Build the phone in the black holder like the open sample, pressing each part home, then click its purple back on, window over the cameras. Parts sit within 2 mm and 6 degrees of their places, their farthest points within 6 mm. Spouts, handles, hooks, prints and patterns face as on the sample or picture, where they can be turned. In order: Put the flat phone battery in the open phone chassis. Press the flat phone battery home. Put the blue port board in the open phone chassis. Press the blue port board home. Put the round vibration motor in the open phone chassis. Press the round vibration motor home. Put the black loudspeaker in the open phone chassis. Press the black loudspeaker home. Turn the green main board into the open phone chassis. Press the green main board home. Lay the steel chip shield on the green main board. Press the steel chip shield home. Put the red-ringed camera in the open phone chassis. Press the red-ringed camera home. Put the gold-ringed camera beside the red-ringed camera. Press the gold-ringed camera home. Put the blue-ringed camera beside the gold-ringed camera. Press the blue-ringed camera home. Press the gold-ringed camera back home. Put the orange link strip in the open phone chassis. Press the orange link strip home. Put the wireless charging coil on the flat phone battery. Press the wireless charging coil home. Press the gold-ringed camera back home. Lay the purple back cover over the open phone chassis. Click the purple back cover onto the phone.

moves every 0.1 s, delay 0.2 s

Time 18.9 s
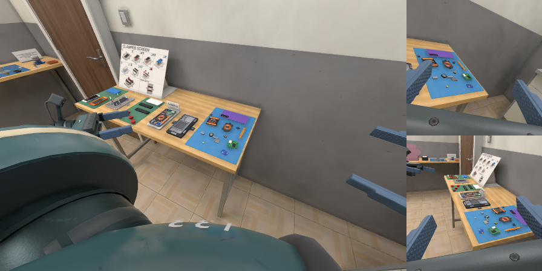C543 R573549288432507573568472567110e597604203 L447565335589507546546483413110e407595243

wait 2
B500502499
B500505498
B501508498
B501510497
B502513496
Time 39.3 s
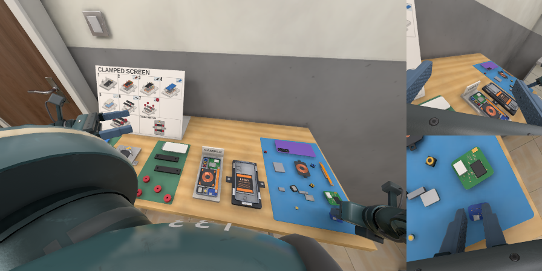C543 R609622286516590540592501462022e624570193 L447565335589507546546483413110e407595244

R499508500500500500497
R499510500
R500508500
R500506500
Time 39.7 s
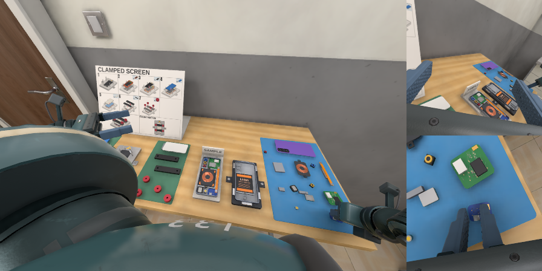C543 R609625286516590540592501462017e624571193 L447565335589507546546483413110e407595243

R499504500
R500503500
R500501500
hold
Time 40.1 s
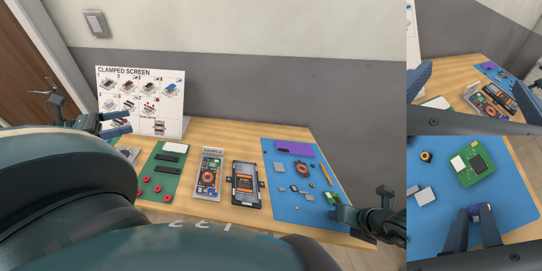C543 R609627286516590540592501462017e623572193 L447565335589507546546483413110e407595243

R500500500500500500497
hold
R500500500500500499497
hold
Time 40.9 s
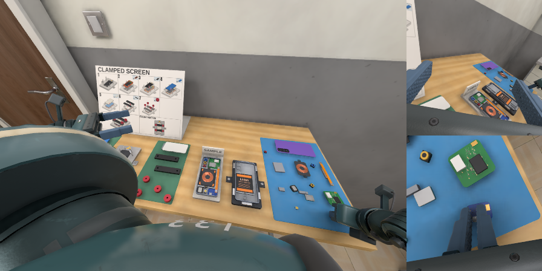C543 R609627286516590540592500462009e623572193 L447565335589507546546483413110e407595244

R500496500
R499490500
R496483501
R491480502500499500500
R478483505500498500500
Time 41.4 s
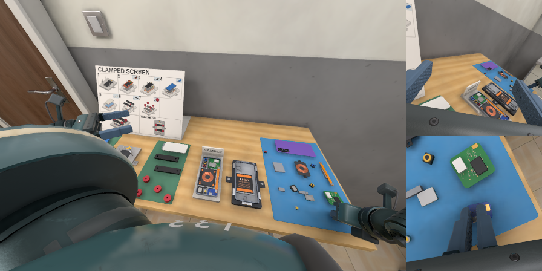C543 R608623286516590540592500462009e624571194 L447565335589507546546483413110e407595244

R464488508500496500500
R454495510500495500500
R450498511500495500500
R448500511500495500500
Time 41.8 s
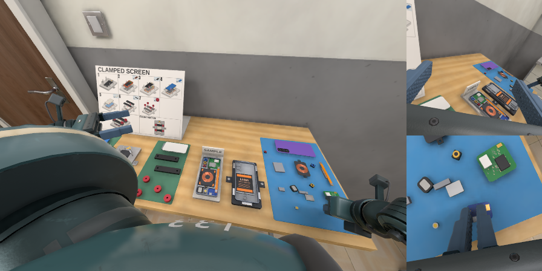C543 R595618289514590541594500466009e623574201 L447565335589507546546483413110e407595243

R448500511500495500500
R449501510500495500500
R448502510500495501500
R448504510500494501500
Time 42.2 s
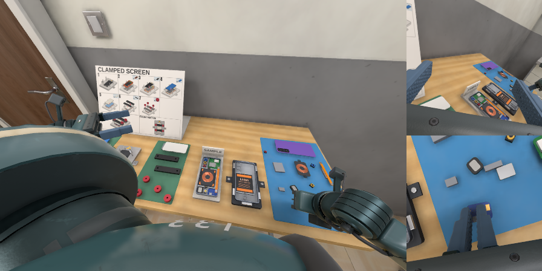C543 R573618294512590542596500473009e616582216 L447565335589507546546483413110e407595243

R448506511500494500500
R453507510500495500500
R458506509500496500500e479503529
R471505505500497500500e489495523
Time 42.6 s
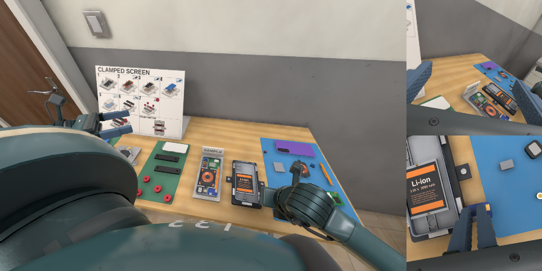C543 R552620298508590543598500481009e605588230 L447565335589507546546483413110e407595243

R485502503e497493514
R494501501
hold
hold
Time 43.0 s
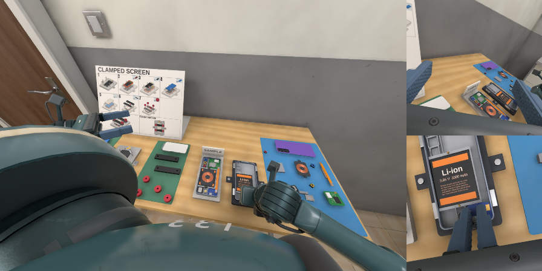C543 R544621300507590543599500484009e602587237 L447565335589507546546483413110e407595243

hold
R501502500
R501504500500499500500
R501505500
R501504500500500500505
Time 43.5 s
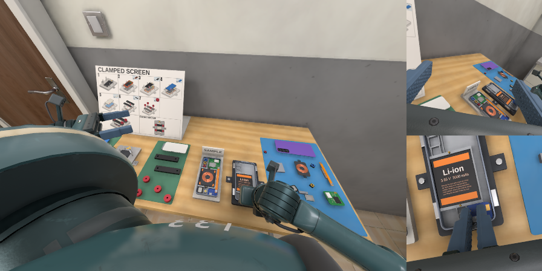C543 R544622300507590543599500484009e602587237 L447565335589507546546483413110e408595243

hold
R500501500
hold
hold
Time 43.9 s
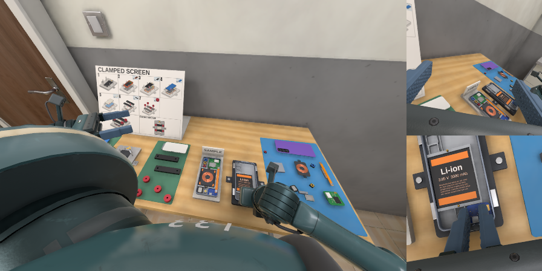C543 R544623300507590543599500484014e602587236 L447565335589507546546483413110e407595243

hold
R500497499499500501500
R500494500498500501497
R502495502498500500500
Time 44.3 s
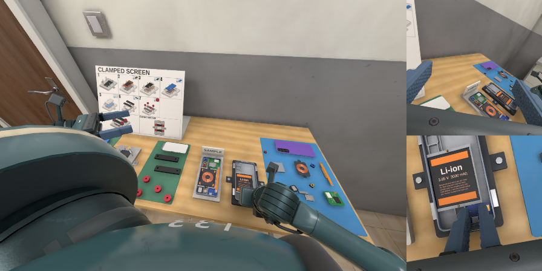C543 R544623300506590542599500484014e602587236 L447565335589507546546483413110e407595243

R502498503497500500497
R502500503496500501500
R502500503496500501497
R502501503496500501500
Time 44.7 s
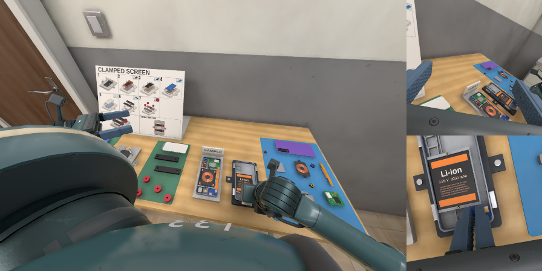C543 R545622300506592538599500484005e602586238 L447565335589507546546483413110e407595243

R502501503496500500500
R502504501
R501508500499500500500
R500512498
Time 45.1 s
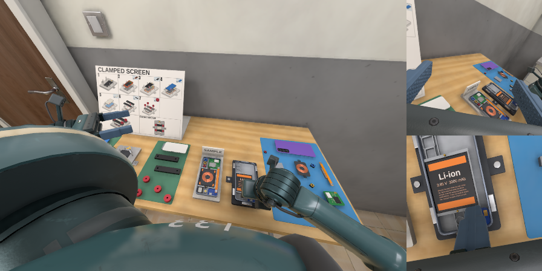C543 R545622302505594534599500484000e601586239 L447565335589507546546483413110e408595243

R500514498
R500516497
R501519497
R501520496
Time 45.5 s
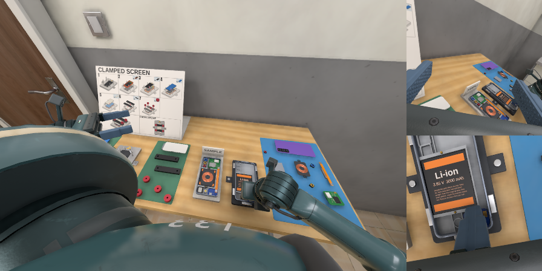C543 R546625302505594535599501484000e602587238 L447565335589507546546483413110e408595244

hold
hold
hold
hold
hold
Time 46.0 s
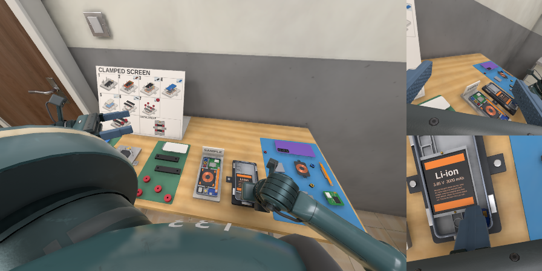C543 R546625302505593536599501484000e602587238 L447565335589507546546483413110e408595244

hold
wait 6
R501509499
R500499500
R500494501
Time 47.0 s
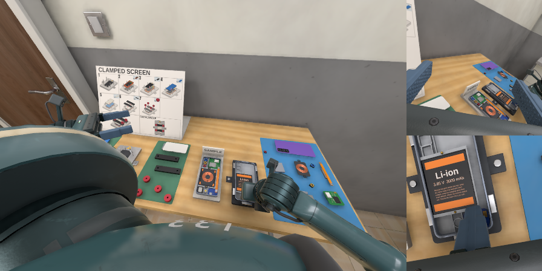C543 R546625302505593536599501484000e602587238 L447565335589507546546483413110e408595244

R501489501500500500523
R503487499
R508488498501500500500
R519491497504500500500
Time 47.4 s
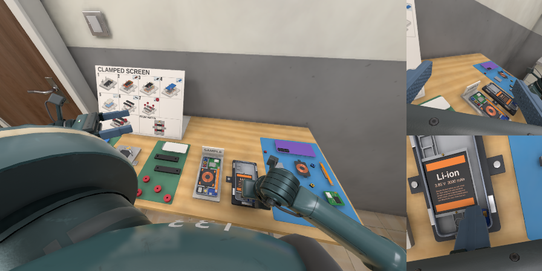C543 R546621302505594534599500484003e602585239 L447565335589507546546483413110e407595244

R530494495506500499500
R539497492507500498500
R542500492508500499500
R544505492508500499500
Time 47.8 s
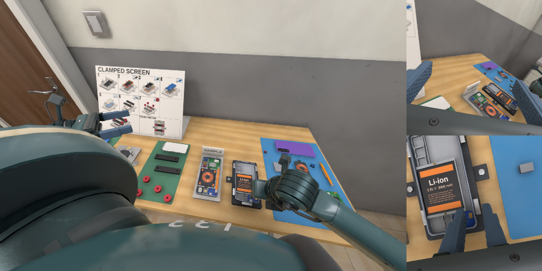C543 R555618300506592539599500484023e610582230 L447565335589507546546483413110e407595244

R543508491508500499500
R540509492508500498500
R535508493507500498500
R524506495504500499500
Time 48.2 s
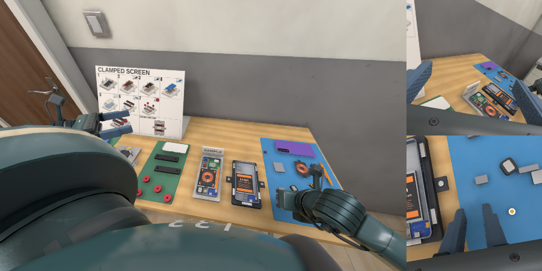C543 R573620296507586550599501484023e619579211 L447565335589507546546483413110e407595244

R514504497502500500500
R505502500501500500500
hold
hold
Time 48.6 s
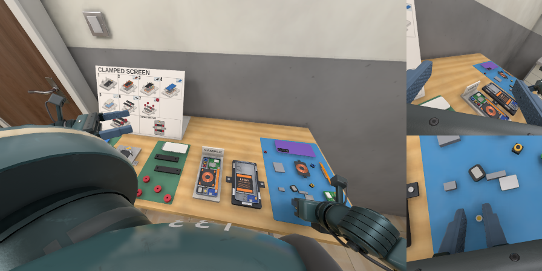C543 R582622294508583555599501484023e621577203 L447565335589507546546483413110e407595244

hold
R500505499500500500497
R499509499
R500510499500500500497
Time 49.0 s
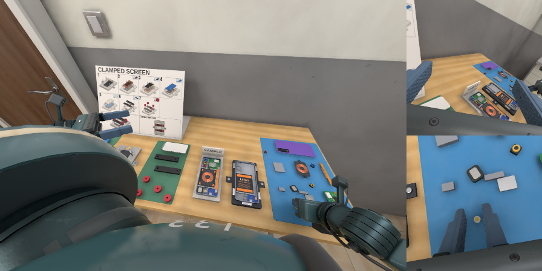C543 R582623294508583555599501484020e621577203 L447565335589507546546483413110e407595243

R500508500
R500506501
R499504500
R500502500
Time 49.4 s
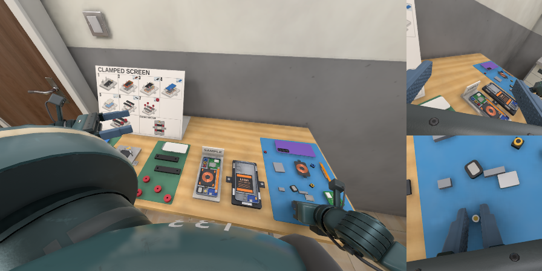C543 R582626294508583555599501484017e620578203 L447565335589507546546483413110e407595244

hold
R501500500500501500497
R500500500
R499500500500500500497
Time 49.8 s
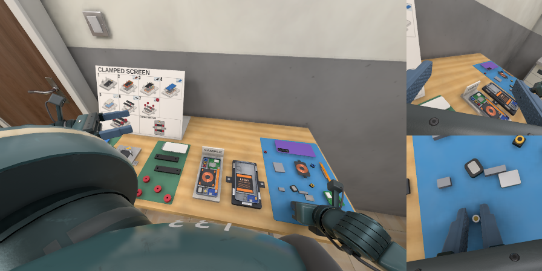C543 R582627294509583555599501484014e620579203 L447565335589507546546483413110e407595243

hold
R500500500500500500497
hold
hold
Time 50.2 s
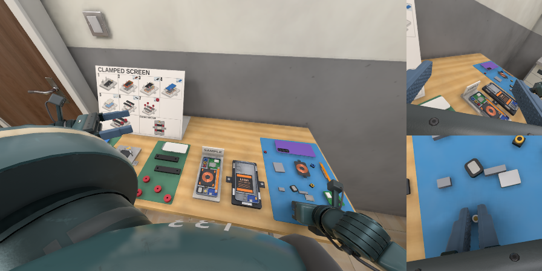C543 R582627294509583555599501484009e620579203 L447565335589507546546483413110e407595243

hold
R500496500e503495502
R499491500
R497483501
R491479501
R478482504
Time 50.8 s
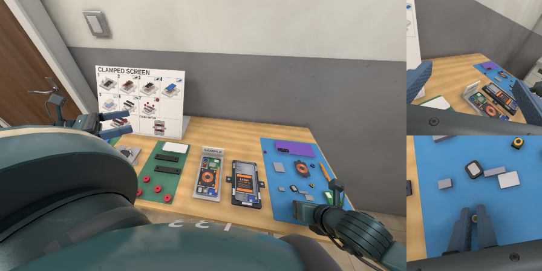C543 R582624294509583555599500484009e621577204 L447565335589507546546483413110e407595243

R464489506
R454496508
R451500509
R449504509
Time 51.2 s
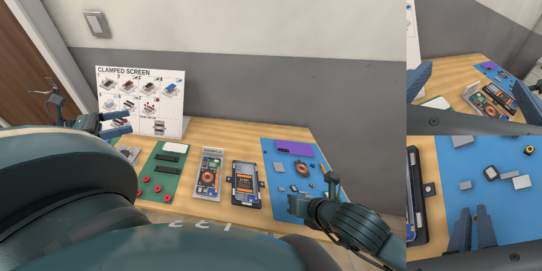C543 R571618296509583555599500484009e617581215 L447565335589507546546483413110e407595243

R450506509e470517538
R453507508
R459506508e474507531
R471505505e484500523
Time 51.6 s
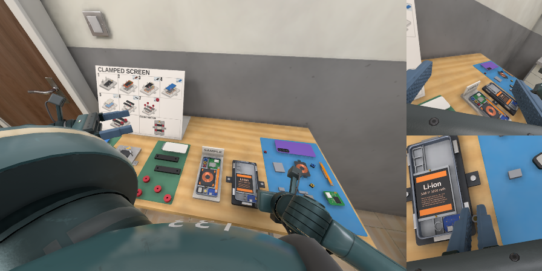C543 R550619300509583555599500484009e604589231 L447565335589507546546483413110e407595244

R485503503e493496514
R494501501e498497506
hold
hold
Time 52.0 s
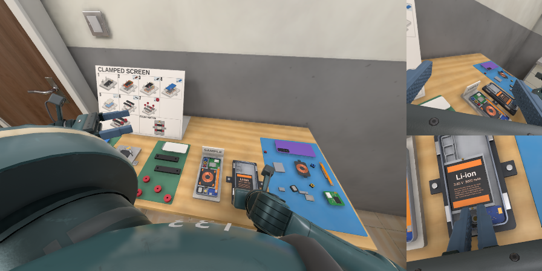C543 R539621302509583555599500484009e599589237 L447565335589507546546483413110e407595243

hold
R501503500e502497501
R501505500e504495502
R501505500e504494503
R500505500500500500504e503494503
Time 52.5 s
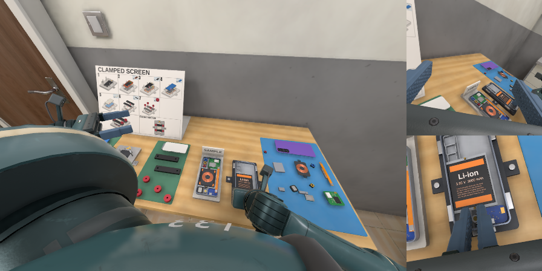C543 R539622302509583555599500484009e600588238 L447565335589507546546483413110e407595244

hold
hold
hold
hold
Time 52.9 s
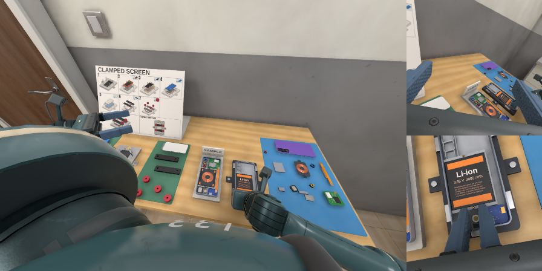C543 R539623302509583555599500484013e601586239 L447565335589507546546483413110e408595243

hold
R500498500496500501500
R500495500492500501497
R500496500488500502500
R500499498484500503497
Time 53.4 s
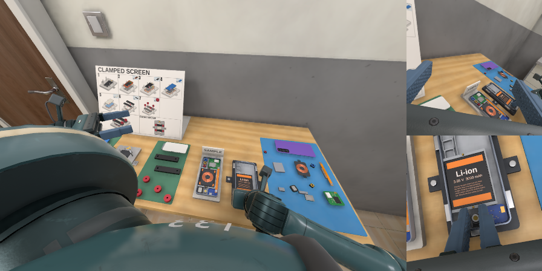C543 R539623302508586550599500484010e601585240 L447565335589507546546483413110e407595243

R499501497482500503500
R500501498482500503497
R499502498483500503500
R500502498482500503500
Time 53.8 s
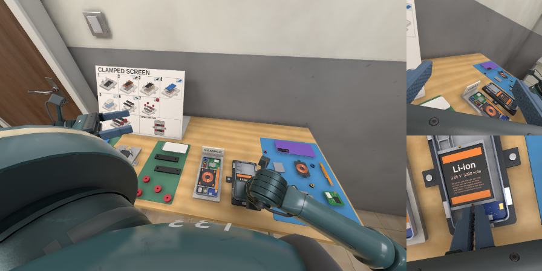C543 R539623301505596528599500484000e598583245 L447565335589507546546483413110e408595243

R499502498482500503500
R499501498483500503500e494490514
R500503498490500502500
R500505499e502492504
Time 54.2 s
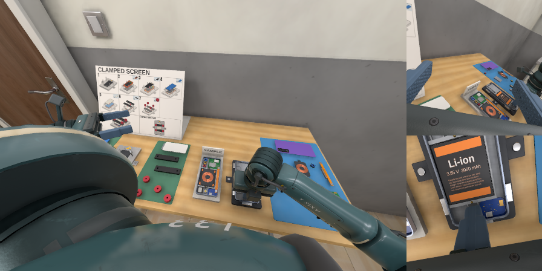C543 R539623300500600503599500484000e595581250 L447565335589507546546483413110e408595243

R500509498499500500500
R501511498
R501515497
R501519497
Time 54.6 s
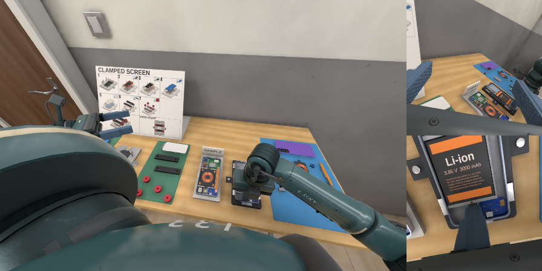C543 R539625300499600500599501484000e595579252 L447565335589507546546483413110e408595244

R501520496
hold
hold
hold
R501509498
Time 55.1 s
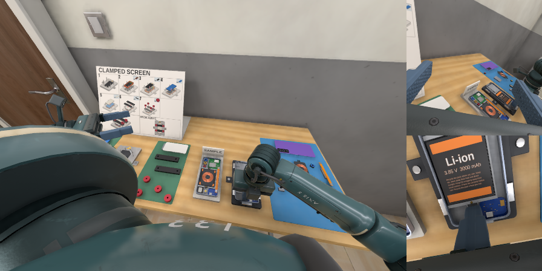C543 R539625301499600501599501484000e596579252 L447565335589507546546483413110e408595244

R501500500
R500495500
R501492501501500500535
R503489501502499500500
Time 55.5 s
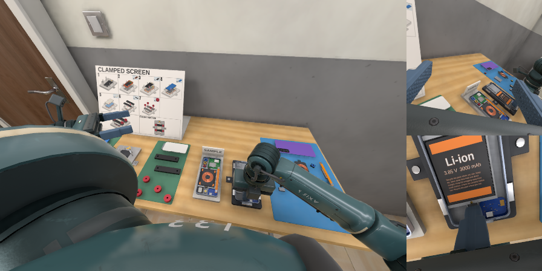C543 R539624300499600499599500483000e595578252 L447565335589507546546483413110e407595243

R509488502503498499500
R520490505507495499500
R531493508512493499500
R541496510515492499500
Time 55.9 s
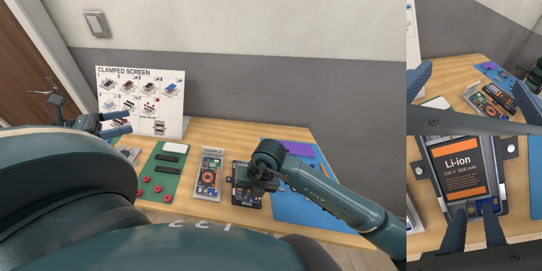C543 R543620301500600504599500487032e599576250 L447565335589507546546483413110e408595243

R544498511516491499500
R545500511517490499500
R545501511517490500500
R546503510517490501500
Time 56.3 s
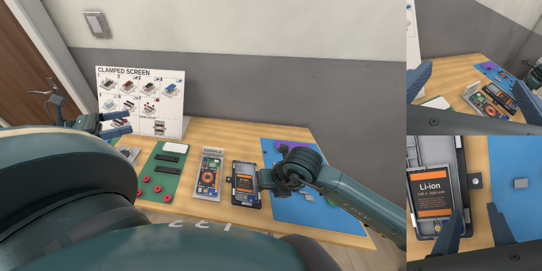C543 R561619306499596527600501500035e612573236 L447565335589507546546483413110e408595243

R546505510517490501500
R542508509516491501500
R536508509514492502500
R526505506509494502500
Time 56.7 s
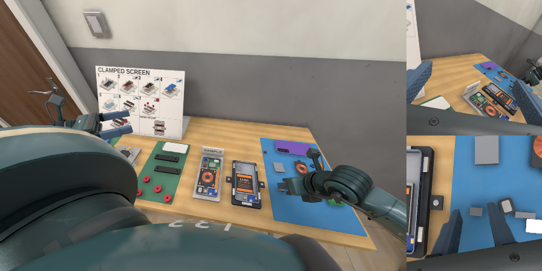C543 R579620310492587549599500514035e621572218 L447565335589507546546483413110e407595244

R514502503505497501500
R505501502
R501501501501500500500
R500500500
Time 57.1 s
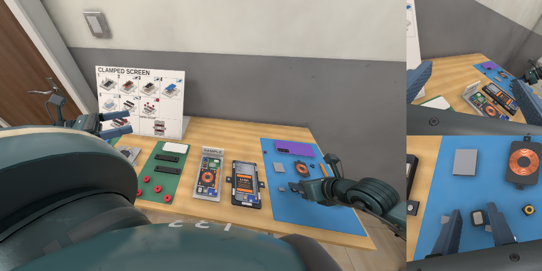C543 R587622311488582556598501520035e623572212 L447565335589507546546483413110e408595243

hold
R500501500500500500497
R500505500
R499508500500500500497
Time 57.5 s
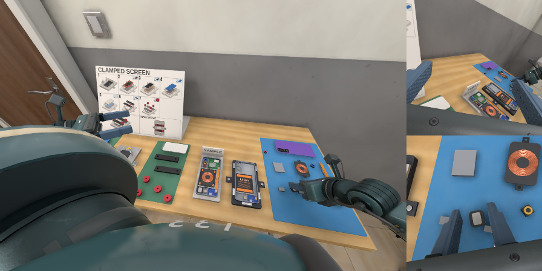C543 R587622311488581557598501520034e623572211 L447565335589507546546483413110e408595243

R499509500500500500496
R500508500
R500506500
R500504500
